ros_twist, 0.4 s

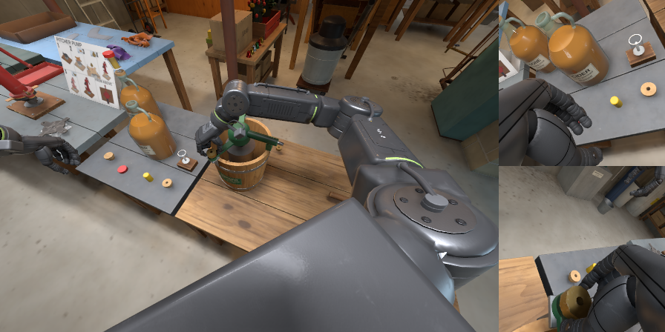R 472 -66 269, -1 0 -100, 25 97 0, 20, tips 11 16 105, 13 58 105, 5 38 58, -9 35 52, -18 34 47. L 561 299 313, -22 8 -97, -88 42 23, 23, tips 13 -21 105, 18 -56 106, 4 -57 106, -11 -57 103, -23 -59 92. Base. Camera 119 -31 691, 50 -25 -83, -44 -90 0

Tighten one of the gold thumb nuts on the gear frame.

right_twist: {linear: {x: -0.001, y: 0.000, z: -0.001}, angular: {x: 0.00, y: 0.00, z: 0.00}}
right_gripper: {position: 0.016}
right_thumb: {thumb_x: -0.040, thumb_y: 0.013, thumb_z: 0.001}
right_index: {index_x: 0.037, index_y: -0.015, index_z: 0.001}
right_middle: {middle_x: 0.000, middle_y: 0.000, middle_z: 0.000}
right_ring: {ring_x: 0.000, ring_y: 0.000, ring_z: 0.000}
right_little: {little_x: 0.000, little_y: 0.000, little_z: 0.000}
left_twist: {linear: {x: -0.001, y: 0.000, z: 0.000}, angular: {x: 0.00, y: 0.00, z: 0.00}}
left_gripper: {position: 0.023}
left_thumb: {thumb_x: 0.000, thumb_y: 0.000, thumb_z: 0.000}
left_index: {index_x: 0.000, index_y: 0.000, index_z: 0.000}
left_middle: {middle_x: 0.000, middle_y: 0.000, middle_z: 0.000}
left_ring: {ring_x: 0.000, ring_y: 0.000, ring_z: 0.000}
left_little: {little_x: 0.000, little_y: 0.000, little_z: 0.000}
cmd_vel: {linear: {x: 0.000, y: 0.000}, angular: {z: 0.000}}
